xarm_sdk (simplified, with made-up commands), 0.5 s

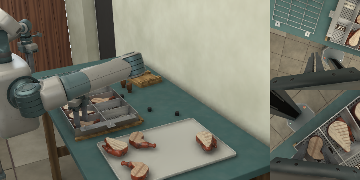R 361 24 27, 0 0 -100, 81 59 0, 59. L 291 512 198, 0 0 -100, 32 -95 0, 7. Base. Camera -249 -1512 929, 47 78 -40, 84 -54 -5
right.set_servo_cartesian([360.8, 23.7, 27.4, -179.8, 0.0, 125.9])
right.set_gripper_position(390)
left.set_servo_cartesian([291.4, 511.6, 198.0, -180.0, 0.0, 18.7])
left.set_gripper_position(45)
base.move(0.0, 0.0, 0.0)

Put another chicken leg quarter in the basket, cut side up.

right.set_servo_cartesian([361.5, 22.9, 41.5, -179.8, 0.1, 125.9])
right.set_gripper_position(469)
left.set_servo_cartesian([291.5, 511.5, 198.0, -179.9, 0.0, 18.7])
left.set_gripper_position(56)
base.move(0.1, 0.2, 0.0)
